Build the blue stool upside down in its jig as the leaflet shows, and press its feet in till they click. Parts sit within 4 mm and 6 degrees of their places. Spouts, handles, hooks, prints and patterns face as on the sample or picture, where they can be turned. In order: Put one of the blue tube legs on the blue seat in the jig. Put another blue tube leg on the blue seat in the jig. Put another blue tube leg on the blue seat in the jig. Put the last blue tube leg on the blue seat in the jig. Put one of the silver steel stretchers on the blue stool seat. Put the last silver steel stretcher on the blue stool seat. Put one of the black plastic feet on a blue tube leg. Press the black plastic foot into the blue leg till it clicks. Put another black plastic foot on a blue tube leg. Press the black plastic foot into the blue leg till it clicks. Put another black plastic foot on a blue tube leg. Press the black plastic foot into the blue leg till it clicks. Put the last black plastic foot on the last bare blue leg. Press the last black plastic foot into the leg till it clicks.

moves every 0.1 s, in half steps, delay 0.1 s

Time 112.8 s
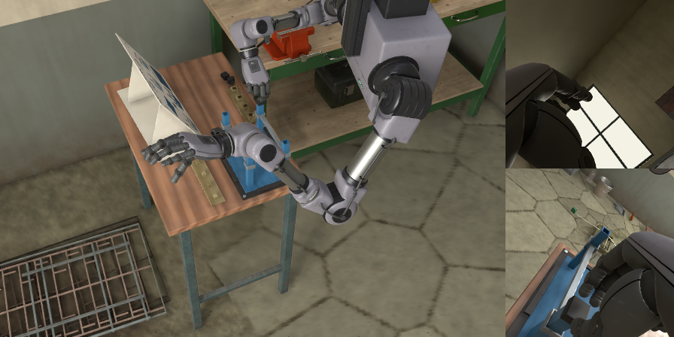C550 R510841622500600500541500409019t515528624i522564625m505561625r489540566l473538560e568797680 L450761472424543451543590511096t515512623i526395624m505394625r484394622l460398603e559816487

R500502500t500504500i500495500m500496500
R500510500t500504500i500495500
R502518500t500504500
R504522501t500504500
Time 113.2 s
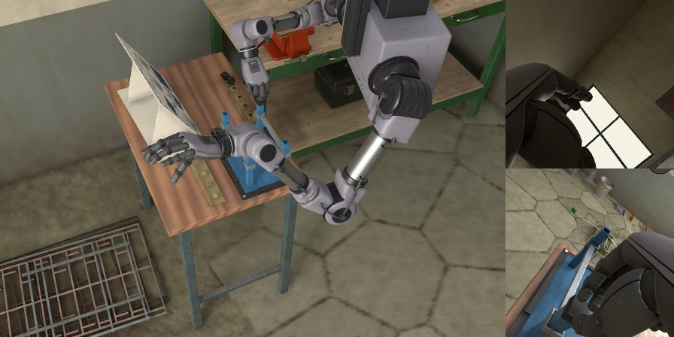C550 R510843622500600500541500409008t515534624i521557625m505556625r489540566l473538560e569799678 L450761472424543451543590511096t515512623i526395624m505394625r484394622l460398603e559816487

R504524503500500498500t500501500m500499500
R503530506t501507498i500497499m500498499r500500499l500500499
R505534507t501513495i500495498m500496498r500500497l500500497
R505534507t502515495i500495499m500495498
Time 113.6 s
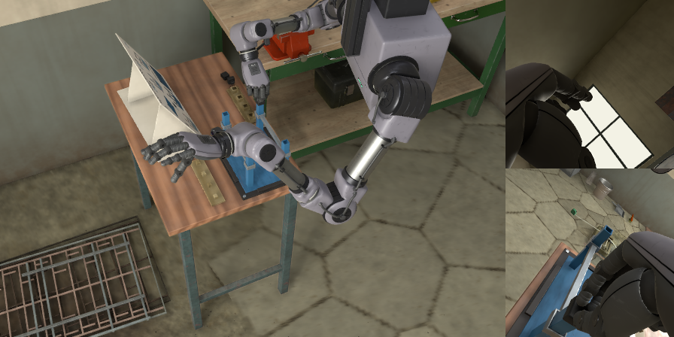C550 R510844622501600499541498409003t515535624i521553624m505553624r489540565l473538559e570800677 L449761473424543451543590511096t515512623i526395624m505394625r484394622l460398603e559816487

Rt502517494i499494499m500494498r500500497l500500497
Rt502519493i499492498m500495498r500500497l500500498
Rt502518493i499493498m500498499l500500498
R503530506t502517494i500494498r500500498l500500498
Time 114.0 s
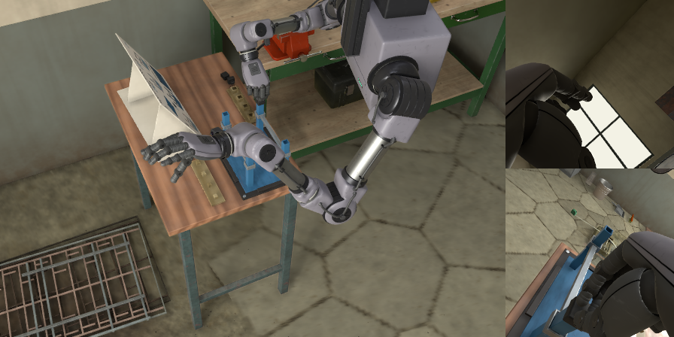C550 R511844622502600499541498409000t515535624i521553624m505546621r489540561l473538555e570800677 L449761473424543451543590511096t515512623i526395624m505394625r484394622l460398603e559816487

R502514502t501509497i500502501m500508503r500501500l500501500
R500496500501500504500t500492500i501514502m500522504r500500503l500500503
R498478500t500481501i502518502m500526504r500500506l500500505
R498466502t500479501i502522501
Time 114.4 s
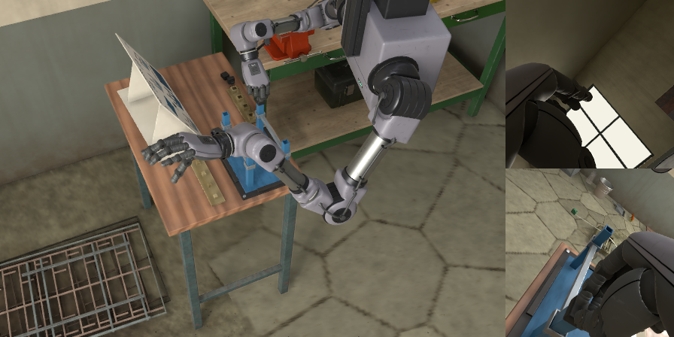C550 R511842622500600500541499409022t515528624i522565625m505566625r489540563l473538557e569797679 L450761472424543451543589511096t515512623i526395624m505394625r484394622l460398603e559816487

R498474502m500513500
R500490500l500500501
hold
Rm500501500
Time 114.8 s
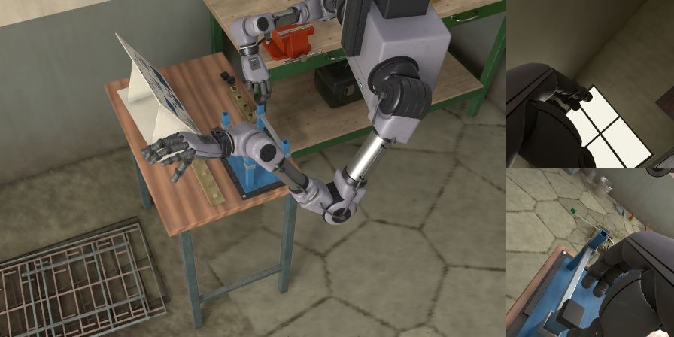C550 R510839622500600500541500409047t515516624i523578625m505578625r489540566l473538559e567794682 L450761472424543451543590511096t515512623i526395624m505394625r484394622l460398603e559816487

R498500502
R493494505500504498500
R484488512498508498500
R471496524496516497500
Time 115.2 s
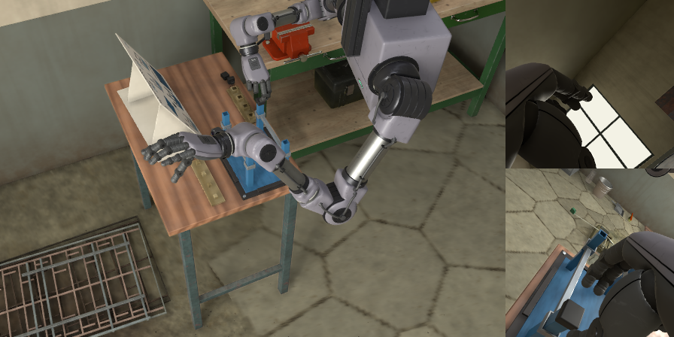C550 R509838622501600499539499408048t515515624i523578625m505579625r489540566l473538560e566791684 L450761472424543451543590511096t515512623i526395624m505394625r484394622l460398603e559816487

R459508533497524496500
R455518536497530494500
R455520538497530496500
R458522543499528496500
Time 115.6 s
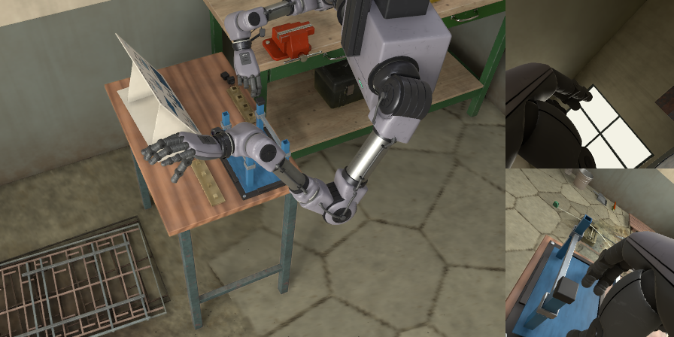C550 R501840629504600496522496403048t515515624i523578625m505579625r489540566l473538560e563786688 L450761472424543451543590511096t515512623i526395624m505394625r484394622l460398603e559816487

R460524545498528498500
R462524545498528498500
R463526550500528498500
R465524552500528498500
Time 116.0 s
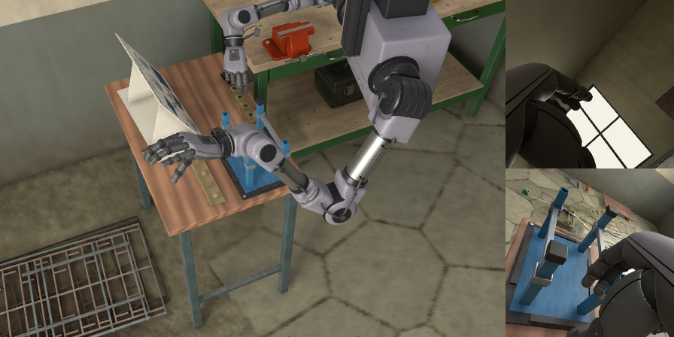C550 R493844639506600494501494400048t515515624i523578625m505579625r489540566l473538560e562784689 L450761472424543451543590511096t515512623i526395624m505394625r484394622l460398603e559816487

R467526552500528500500
R470526555500528500500
R472528557502528500500
R474526557502526500500
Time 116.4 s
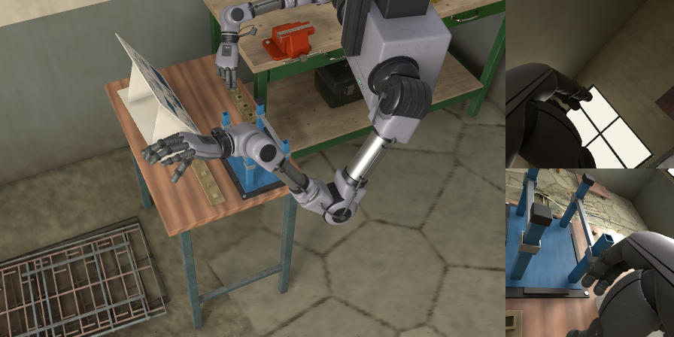C550 R486850650505600493481494402048t515515624i523578625m505579625r489540566l473538560e562782690 L450761472424543451543590511096t515512623i526395624m505394625r484394622l460398603e559816487

R474526559502526500500
R478526562502526500500
R480528562502526500500
R481528564504526501500
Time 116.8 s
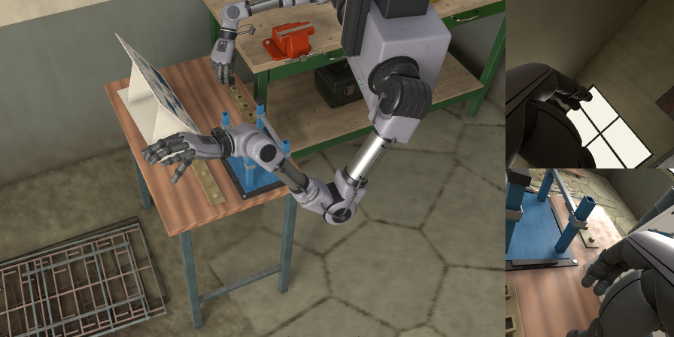C550 R481856663504600493462495408048t515515624i523578625m505579625r489540566l473538560e561782690 L450761472424543451543590511096t515512623i526395624m505394625r484394622l460398603e559816487

R483528564504528501500
R489526565504526501500
R491526565504526503500
R491526565506526503500
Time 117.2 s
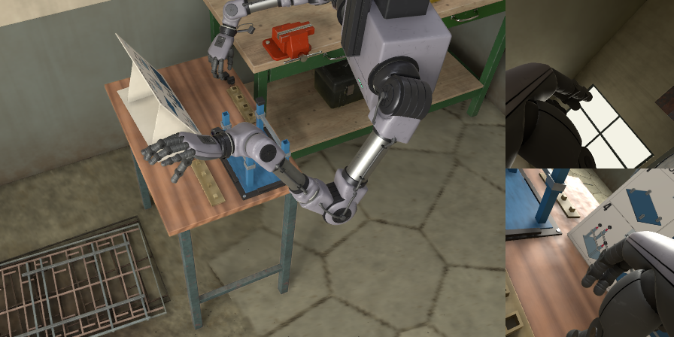C550 R477861677503600494445497417048t515515624i523578625m505579625r489540566l473538560e560783689 L450761472424543451543590511096t515512623i526395624m505394625r484394622l460398603e559816487

R495528566506526501500
R497530566506524501500
R499532566506524503500
R502530561506522503500
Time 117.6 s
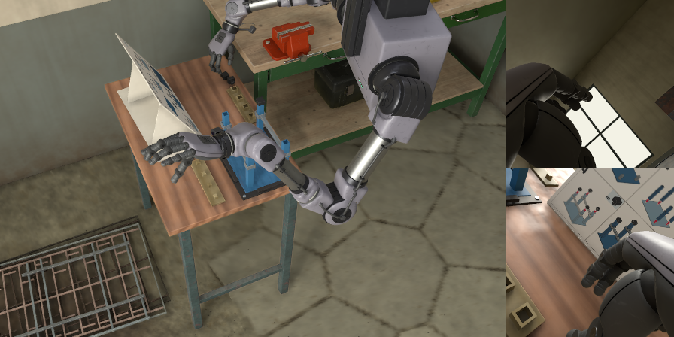C550 R476867691501600497430499428048t515515624i523578625m505579625r489540566l473538560e559785688 L450761472424543451543590511096t515512623i526395624m505394625r484394622l460398603e559816487

R503530553506518501500
R502534533504512501500
R500536512
R500524502
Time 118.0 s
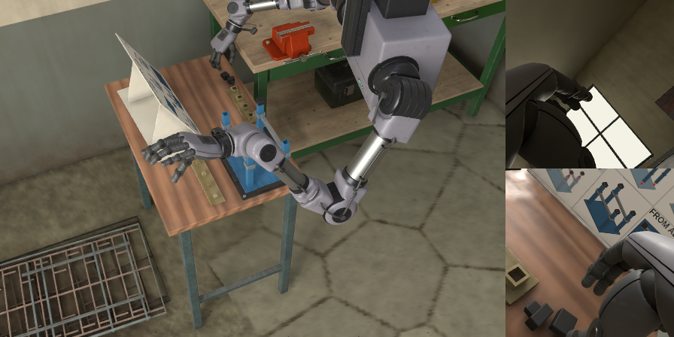C550 R477874700500600500423500437048t515515624i523578625m505579625r489540566l473538560e556789684 L450761472424543451543590511096t515512623i526395624m505394625r484394622l460398603e559816487

hold
hold
hold
R502534500500504500500t500502500i500498500m500499500
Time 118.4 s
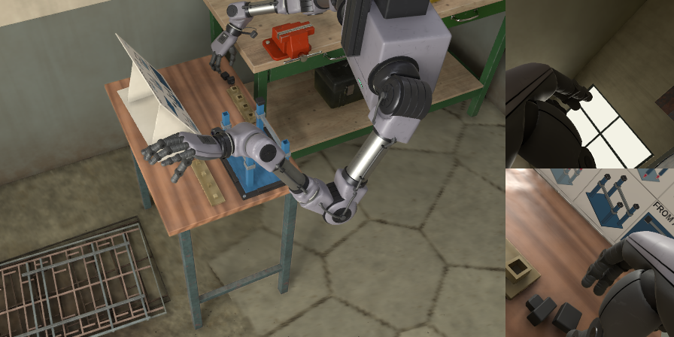C550 R477876700500600500423500437048t515515624i523578625m505579625r489540566l473538560e556790684 L450761472424543451543590511096t515512623i526395624m505394625r484394622l460398603e559816487

R502562500500508500500t500506500i500495500m500495500
R501554496t500509500i499492500m500492500
R500528500t500510500i499490500m500490500
R499508504t500510500i499489500m500489500
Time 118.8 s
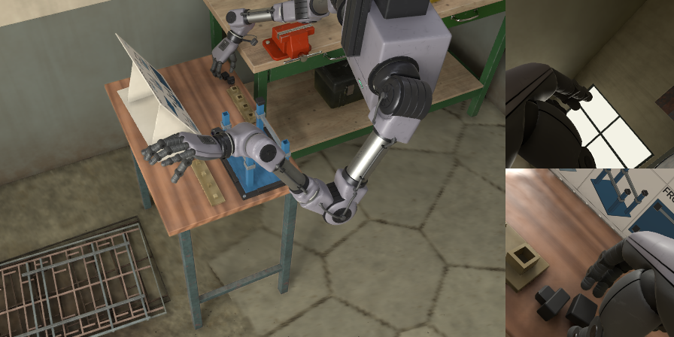C550 R477886700500600500420500439035t515522624i523572625m505572625r489540566l473538560e550795677 L450761472424543451543590511096t515512623i526395624m505394625r484394622l460398603e559816487

R500504500500502500500t500510500i499490500m500489500
Rt500503500i500498500m500495500
Rt501511497i500495498m500496498r500500499l500500499
Rt503524491i499490496m500491495r500500497l500500497
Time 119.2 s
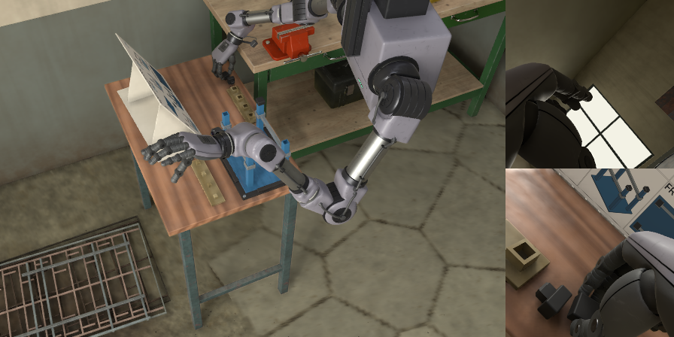C550 R477886700500600500420500440024t515526625i522565626m505565626r489540566l473538560e549795677 L450761472424543451543590511096t515512623i526395624m505394625r484394622l460398603e559816487

Rt504533486i499484494m500486493
Rr500500497l500500498
Rt504532487i498482494m500484493r500500497l500500498
R500496500l500500498
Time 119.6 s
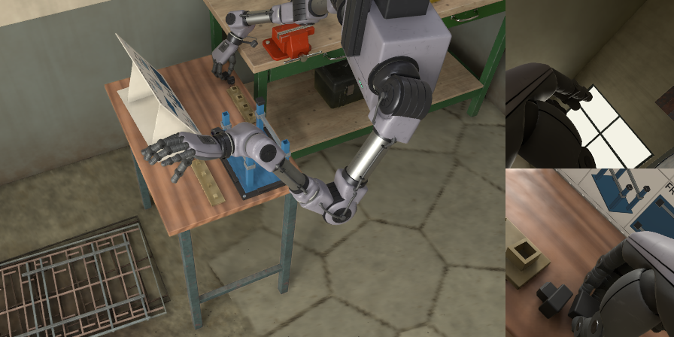C550 R477886700500600500420500440021t515529624i522565625m505565625r489540562l473538556e549795677 L450761472424543451543590511096t515512623i526395624m505394625r484394622l460398603e559816487

R500478500r500500497l500500498
R501458496
R501444478r500501497l500501498
R502442454500502500500
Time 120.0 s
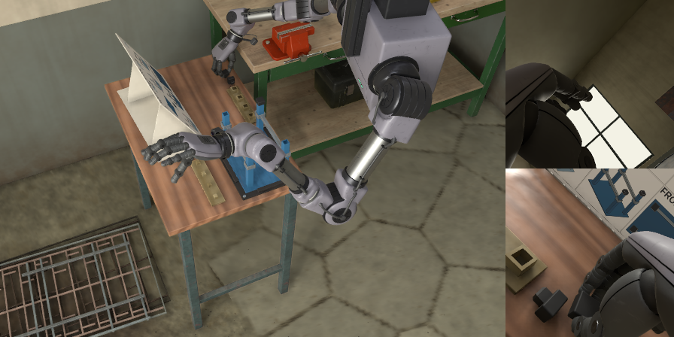C550 R477879699500600500420500440021t515529624i522565625m505565625r488541559l473538554e557791683 L450761472424543451543590511096t515512623i526395624m505394625r484394622l460398603e559816487

R502450426500506500500
R503456404500508500500r500501498l500501498
R504456392498508500500
R504454392498508500500
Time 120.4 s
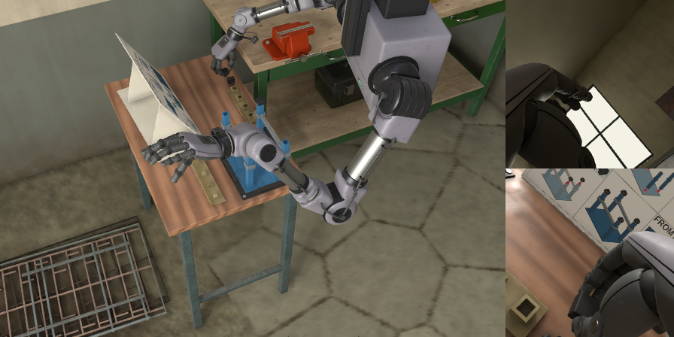C550 R477870683500600501417501444021t515529624i522565625m505565625r488542556l472539552e569784690 L450761472424543451543590511096t515512623i526395624m505394625r484394622l460398603e559816487

R502454391498508502500
R502454391498508502500
R504456394498508500500
R504456396498508500500
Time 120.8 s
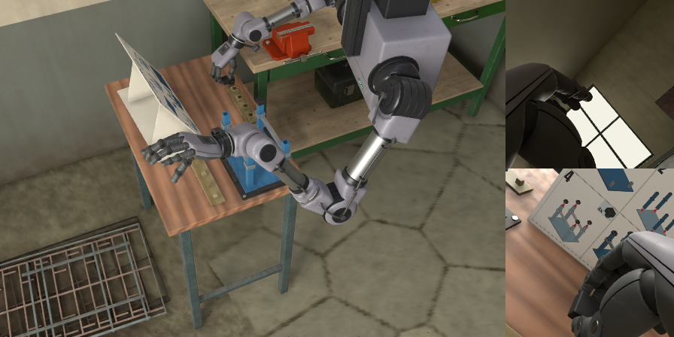C550 R478860661500600500414500448021t515529624i522565625m505565625r488542556l472539551e575787688 L450761472424543451543590511096t515512623i526395624m505394625r484394622l460398603e559816487

R502456393498508500500
R502458395500508500500
R502456393500508500500
R504456396500508500500
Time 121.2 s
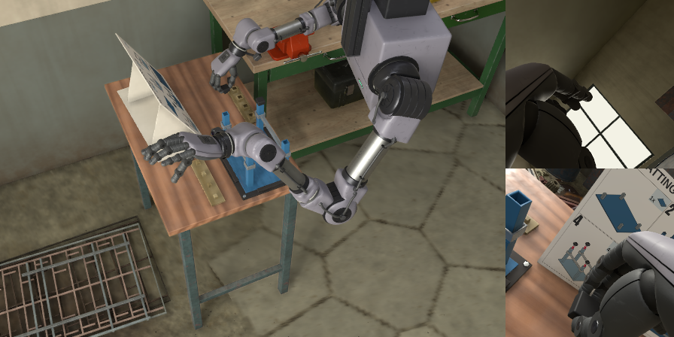C550 R479850635500600500411500454021t515529624i522565625m505565625r488542556l472539551e578805671 L450761472424543451543590511096t515512623i526395624m505394625r484394622l460398603e559816487

R504456396500508500500
R503458400500508500500
R502464411
R501474430
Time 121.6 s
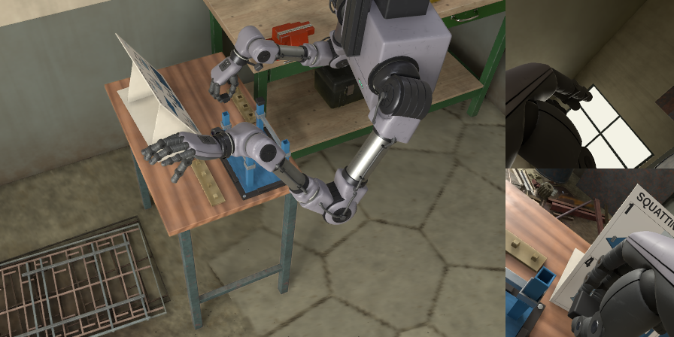C550 R480842617499600500409499459021t515529624i522565625m505565625r488542556l472539551e576822637 L450761472424543451543590511096t515512623i526395624m505394625r484394622l460398603e559816487

R502492452
R502508470
hold
R500504498
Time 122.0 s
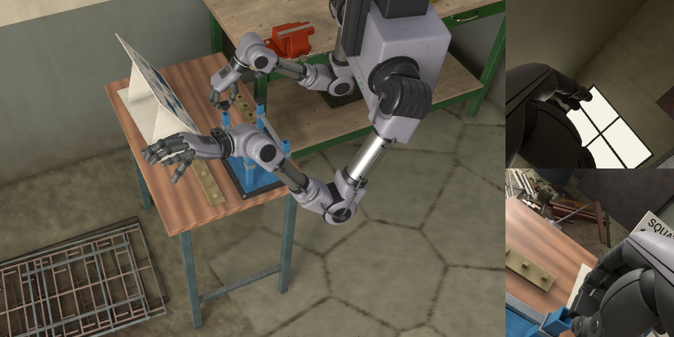C550 R480841608500600500409500459021t515529624i522565625m505565625r488542556l472539551e575825621 L450761472424543451543590511096t515512623i526395624m505394625r484394622l460398603e559816487

hold
hold
R498516500500498500500
R496528501500496500500
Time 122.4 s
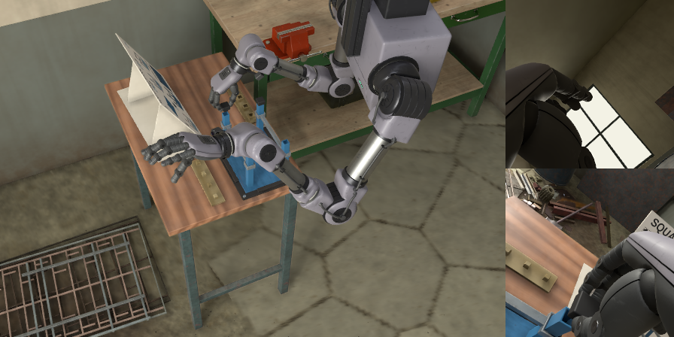C550 R480841608500600500409500459021t515529624i522565625m505565625r488542556l472539551e575825622 L450761472424543451543590511096t515512623i526395624m505394625r484394622l460398603e559816487

R498528500
R500522500
R500518500
R498514500
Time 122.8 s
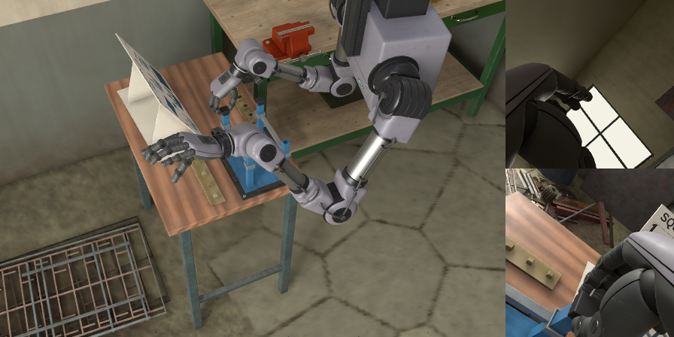C550 R480846608500600500410500457021t515529624i522565625m505565625r488542556l472539551e577825622 L450761472424543451543590511096t515512623i526395624m505394625r484394622l460398603e559816487

hold
R500508500
hold
hold
R502506500t502517495i499491497m500492497
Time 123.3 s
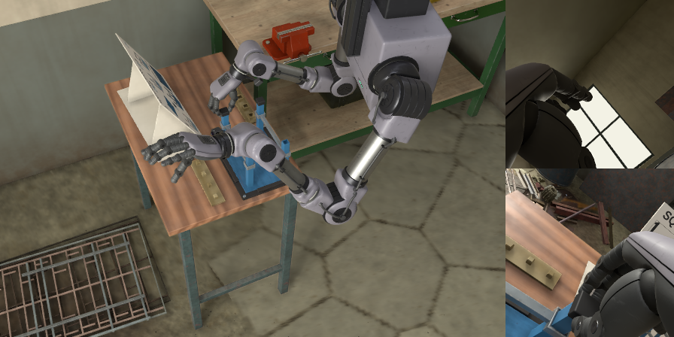C550 R480847608499600500410499457021t515529624i522565625m505565625r488542556l472539551e577825622 L450761472424543451543590511096t515512623i526395624m505394625r484394622l460398603e559816487

Rt499500500i500499500m500499500
Rt500499500i500501500m500501500
hold
R502504500t500501500i500501500m500501500
Rt501500500i500501500m500501500
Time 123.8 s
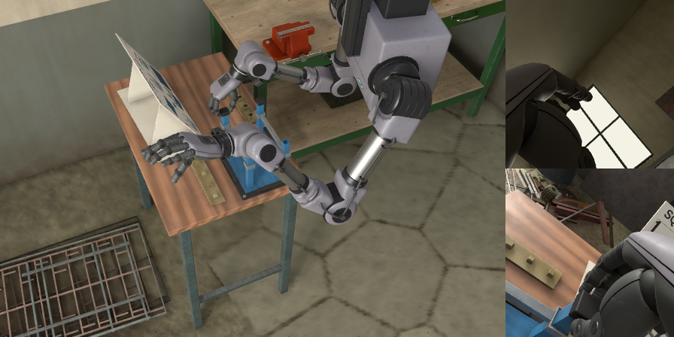C550 R480848608500600500410500457025t515526624i522566626m505566625r488542556l472539551e577825622 L450761472424543451543590511096t515512623i526395624m505394625r484394622l460398603e559816487

Rt500496500i500505500m500505500
Rt500492500i501509500m500509500r500499505l500499504
Rt500491500i501508500r500497506l501498505
Rt500495500r500498507l500498505
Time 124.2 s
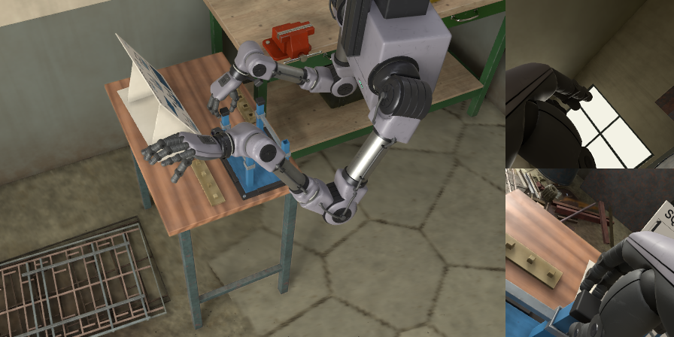C550 R480848608500600500410500457042t515518624i523575626m505575625r489540561l473538555e577825622 L450761472424543451543590511096t515512623i526395624m505394625r484394622l460398603e559816487

Rr500499505l500499504
R500490500t500506500i500495500m500496500r500500504l500500504
R500470500m500495500
R500462502i499494500m500495500
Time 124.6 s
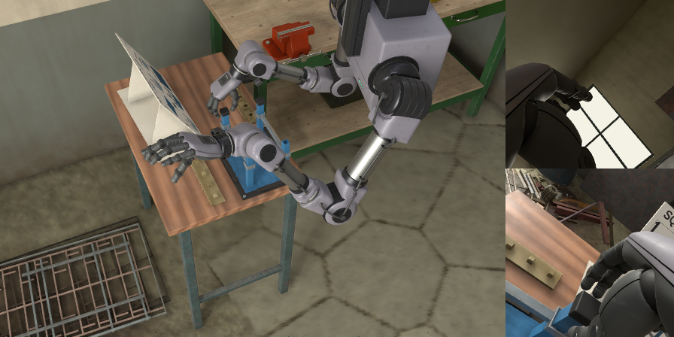C550 R480845608500600500410500457035t515522624i523572626m505572625r489540565l473537559e576825622 L450761472424543451543590511096t515512623i526395624m505394625r484394622l460398603e559816487

R500472502t500504500i499494500m500495500
R502488500t500504500i499494500m500495500
R506496499i499494500m500495500
R508500501t500504500i499494500m500495500
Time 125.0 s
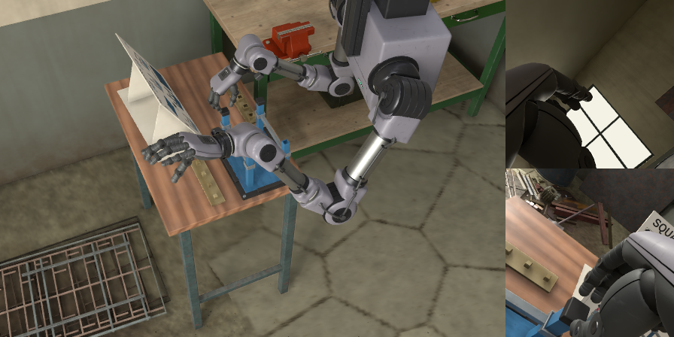C550 R480841608500600500410500457024t515526624i522565626m505566625r489540566l473537560e575825622 L450761472424543451543590511096t515512623i526395624m505394625r484394622l460398603e559816487

Rt500504500i499494500m500495500
Rt500504500i499494500m500495500
Rt500504500m500495500
Rt500504500m500495500
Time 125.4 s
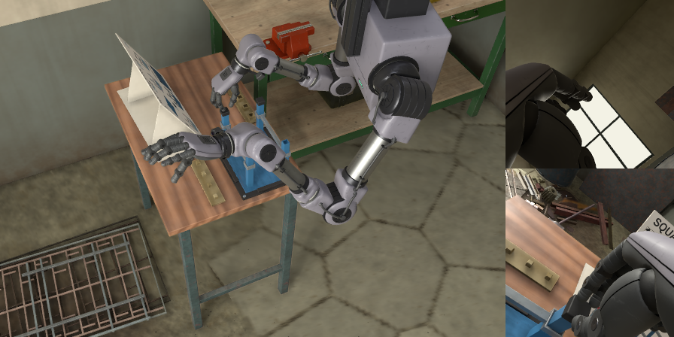C550 R481841608500600500410500457013t515531624i521558626m505560626r489540566l473537560e576825623 L450761472424543451543590511096t515512623i526395624m505394625r484394622l460398603e559816487

Rt500505500
R500504500t500505500
R500512500t500502499i500498499m500498499
R504522501t501506498i500496498m500496498r500501499l500500498
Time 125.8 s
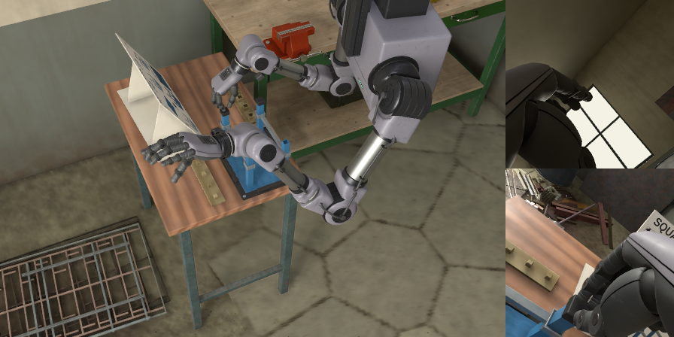C550 R481843608500600500410500457004t515536624i521556625m505556625r489540566l473537560e576825623 L450761472424543451543590511096t515512623i526395624m505394625r484394622l460398603e559816487

R506528501500500498500t500501500i500500499m500501500r500501500l500500499
R510534501501500494500i500503501m500502501r500500501
R514542502t500502500i500502501m500501501r500500501
R516546502t501507498i500500501m500499500r500500498l500500499
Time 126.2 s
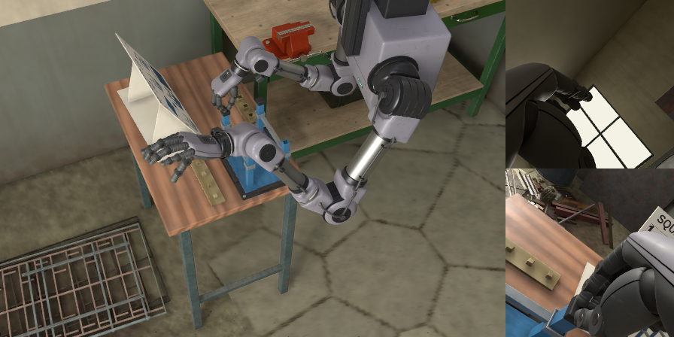C550 R481844608500600500409499458001t515536624i521552623m505553623r489540566l473537559e578824623 L449761472424543451543590511096t515512623i526395624m505394625r484394622l460398603e559816487

R516546502503498492500t501508497m500499500r500500497l500500498
R516546502503498492500t501509497i500500501m500498500r500500497l500500497
Rt501511497i500500501r500500497
Rt501513496r500500497l500500498
